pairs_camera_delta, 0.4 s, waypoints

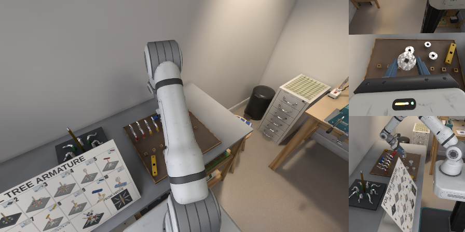R 11 47 866, 46 88 15, -76 47 -45, 48. Base. Camera 781, 0 -69 -72

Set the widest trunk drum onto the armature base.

position x=-149 y=-33 z=-42 rotation rx=+0.3 ry=+14.1 rz=+15.6 grip=-4 | base forward=+0 left=+0 turn_left=+0.0
